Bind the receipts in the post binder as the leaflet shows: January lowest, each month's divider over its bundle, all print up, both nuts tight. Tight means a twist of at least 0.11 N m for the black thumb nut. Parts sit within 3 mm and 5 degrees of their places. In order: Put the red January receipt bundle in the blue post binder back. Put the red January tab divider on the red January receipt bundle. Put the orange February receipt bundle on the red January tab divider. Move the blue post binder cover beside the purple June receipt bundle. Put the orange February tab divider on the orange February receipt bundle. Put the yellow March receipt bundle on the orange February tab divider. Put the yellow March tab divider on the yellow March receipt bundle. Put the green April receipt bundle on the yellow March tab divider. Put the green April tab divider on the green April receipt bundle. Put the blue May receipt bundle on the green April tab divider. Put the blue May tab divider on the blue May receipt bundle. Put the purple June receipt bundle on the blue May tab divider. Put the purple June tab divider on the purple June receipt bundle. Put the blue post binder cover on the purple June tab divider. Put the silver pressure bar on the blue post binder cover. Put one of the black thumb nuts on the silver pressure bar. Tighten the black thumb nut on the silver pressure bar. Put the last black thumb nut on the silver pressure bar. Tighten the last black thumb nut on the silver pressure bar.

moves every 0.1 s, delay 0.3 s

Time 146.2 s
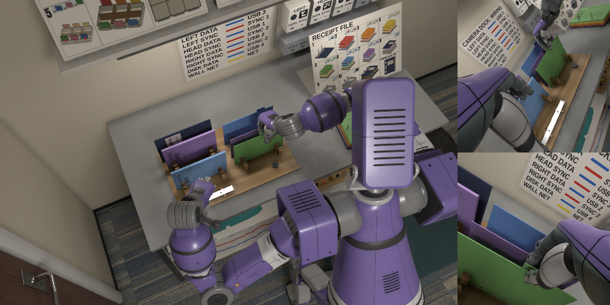C562 R518820440491600499458497591000t515541625i524554625m506554625r490540565e605764441 L472786360500600500479500402096t515512623i521394624m504394625r487393622e479800302

R511464502495503498500r500500497
R531478503491508497500
R547492505489512497500
R553500505488513497500r500501497
R554505504487514498500
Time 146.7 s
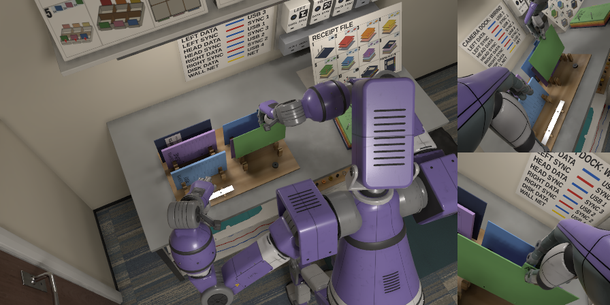C562 R520805441493600494460503591000t515542624i524554625m507554625r490540560e607756441 L472786360500600500479500402096t515512623i521394624m504394625r487393622e479800302

R554508503486515498500
R554510503486515498500t501515494r500501499
R554513502486515499500
R553515501485516500500
R553517500485517501500
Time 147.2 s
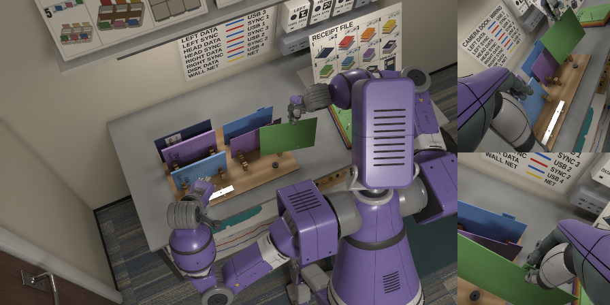C562 R546804444493596473483525595000t515542624i524554625m506554625r490541557e629757445 L472786360500600500479500402096t515512623i521394624m504394625r487393622e479800302

R550517500485517502500
R548517500485517502500e548511482
R545516501486516503500e545509479
R542515501486516504500e541509477
R538514502487516505500
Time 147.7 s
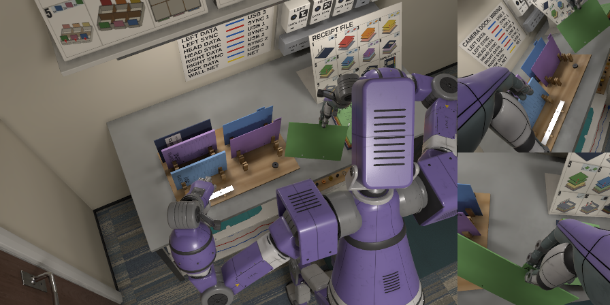C562 R574811445482586453510549586000t515541624i524553625m506554625r490542556e656764441 L472786360500600500479500402096t515512623i521394624m504394625r487393622e479800302

R537514504487516506500
R535512505488515507500
R532511506489515507500
R531511508489516507500
R529510510489516508500
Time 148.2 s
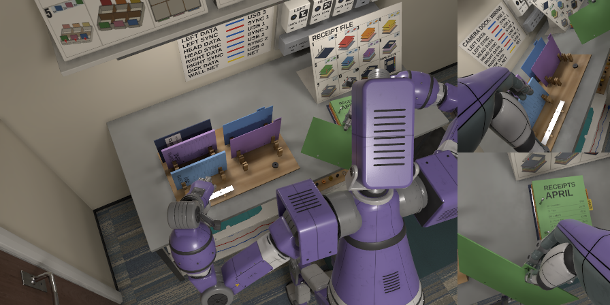C562 R595819446459570441528571565000t515541624i524553625m506554625r490542556e678769430 L472786360500600500479500402096t515512623i521394624m504394625r487393622e479800302

R527508511491515508500
R527507513491515509500
R526506514492515509500
R525506516493515510500
R525505519493515510500
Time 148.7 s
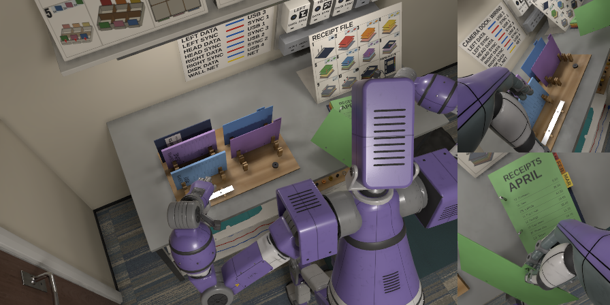C562 R609823451434551444533586540000t515541624i524553625m506554625r490542556e690772418 L472786360500600500479500402096t515512623i521394624m504394625r487393622e479800302

R524504521493515510500
R524503522494514510500
R524503524495514511500
R524502525496514511500
R524502525496514510500
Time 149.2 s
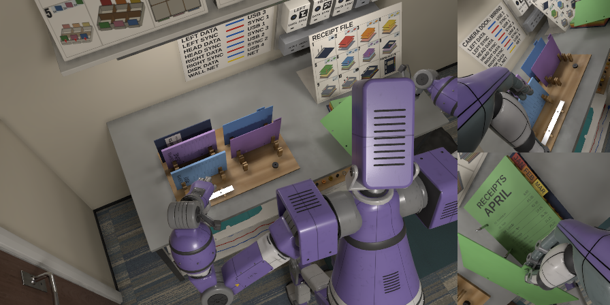C562 R622825461414530459525595518000t515541624i524553625m506554625r490542556e695773412 L472786360500600500479500402096t515512623i521394624m504394625r487393622e479800302

R520506522497512508500
R514511516498509506500
R508512509499505504500
R503507504e498500502
R501502501500501500500
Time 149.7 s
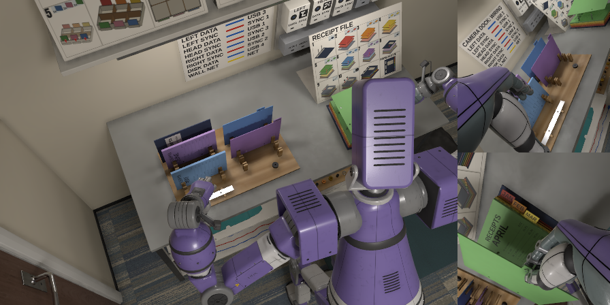C562 R633826476403511480510599505000t515541624i524553625m506554625r490542556e694775412 L472786360500600500479500402096t515512623i521394624m504394625r487393622e479800302

R500499500
hold
hold
hold
hold
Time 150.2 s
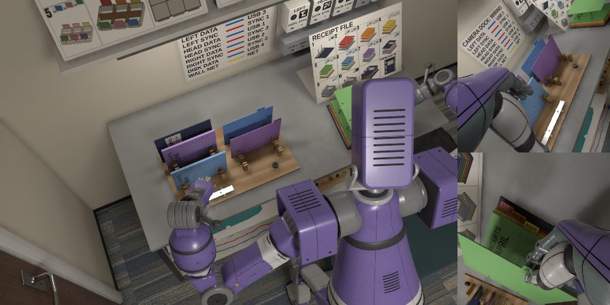C562 R635829478401508485507600504000t515541624i524553625m506554625r490542556e693776413 L472786360500600500479500402096t515512623i521394624m504394625r487393622e479800302

R500500499
hold
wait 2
R499505499499499501500
R498509498499498502500
R498509498499498502500
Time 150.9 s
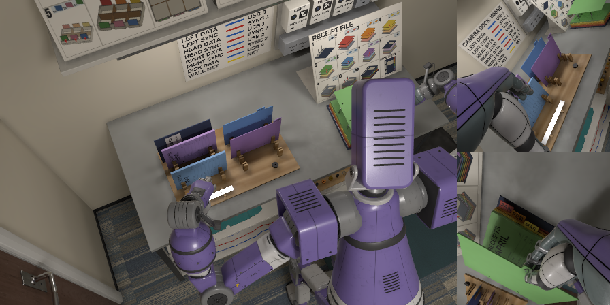C562 R635829478401508485507600504000t515541624i524553625m506554625r490542556e693776413 L472786360500600500479500402096t515512623i521394624m504394625r487393622e479800302

R499506500
R500505500
R500505500
R500507500
R500507500
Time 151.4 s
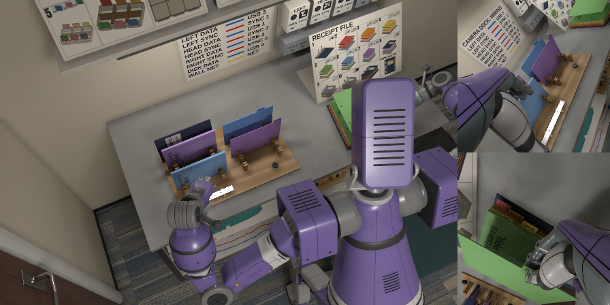C562 R634833477402505483505600502000t515541624i524553625m506554625r490542556e692778415 L472786360500600500479500402096t515512623i521394624m504394625r487393622e479800302

hold
hold
R499500500
hold
hold
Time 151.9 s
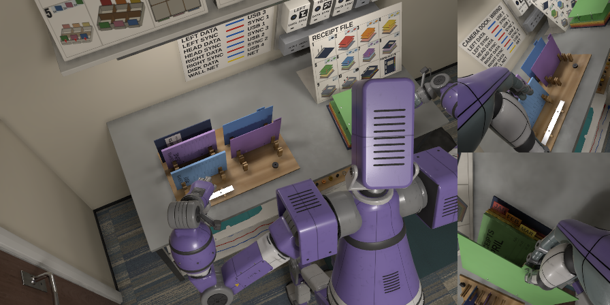C562 R635835478402505483505600502000t515541624i524553625m506553625r490542556e691779415 L472786360500600500479500402096t515512623i521394624m504394625r487393622e479800302

R500502500
R500503500
R500502500
hold
hold
R501500500
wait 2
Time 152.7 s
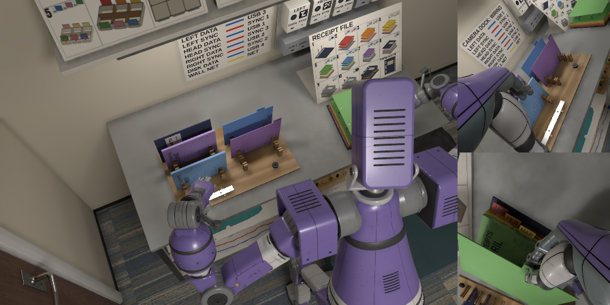C562 R635836478402505483505600503000t515541624i524553625m506553625r490542556e691780415 L472786360500600500479500402096t515512623i521394624m504394625r487393622e479800302

R500501500501500495500t500511496i498494497m499495497r500501500
R499502500502500491500t500504499i499498499m500498499
R497503499503500488500t500499500i500501500m500501500r500499500
R496504499504500485500t500499500i501501500m500502500r500499500
R496503499504500484500t500498500i500502500m500502500
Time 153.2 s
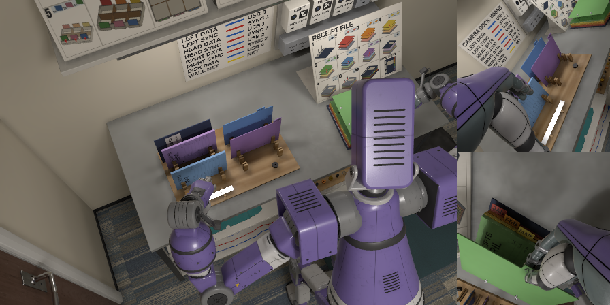C562 R635837478402510483510599504000t514541624i523553625m506554625r490543556e691779415 L472786360500600500479500402096t515512623i521394624m504394625r487393622e479800302

R496503499504500484500t500498500i500502500m500502500
R496504499504500485500t500494500i500506500m500505500r500500502
R496504499504500485500t500494500i500506500m500506500r500499505
R495504499504500484500m500504500r500498506
R495504499504500484500t501498500r500498506
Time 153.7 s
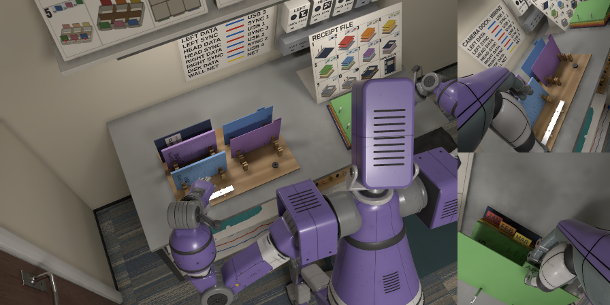C562 R633840477408537485535593511003t514538625i524556625m506556625r490542556e693775413 L472786360500600500479500402096t515512623i521394624m504394625r487393622e479800302

R495504499504500485500r500499505
R496504499503500485500
R499503500503500487500
R504502501502500491500
R509501502501500495500
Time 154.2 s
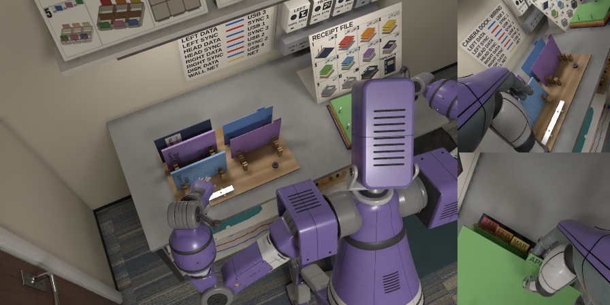C562 R632843477422562489560578519014t515533625i524562625m506561625r490540565e693774414 L472786360500600500479500402096t515512623i521394624m504394625r487393622e479800302

R513500503501500497500e502495498
R516499504501500497500
R515495504501500496500r500500501
R507485501502499493500
R496476497503496490500i500499500
